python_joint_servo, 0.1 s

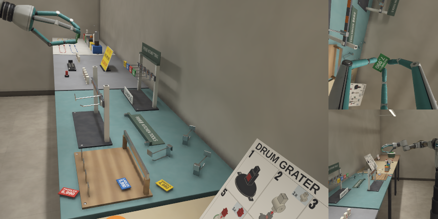R joints 78 73 -87 130 8 -58 96, 679 -293 453, 96 0 -27, 27 -21 94, 33, tips 0 -28 199, 16 13 197, -15 13 197. Torso joints 489. Base. Camera 602 -1355 589, 36 86 -37, 93 -36 9
arm.servo_j([1.369, 1.275, -1.518, 2.270, 0.145, -1.004, 1.684])
arm.gripper.move(0.033)
arm.move_thumb(0.000, -0.028, 0.199)
arm.move_index(0.016, 0.013, 0.197)
arm.move_middle(-0.015, 0.013, 0.197)
torso.move(0.489)
base.move(0.000, 0.000, 0.000)

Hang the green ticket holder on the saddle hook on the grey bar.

arm.servo_j([1.319, 1.272, -1.532, 2.268, 0.070, -1.001, 1.729])
arm.gripper.move(0.018)
arm.move_thumb(0.000, -0.017, 0.197)
arm.move_index(0.012, 0.005, 0.195)
arm.move_middle(-0.010, 0.005, 0.195)
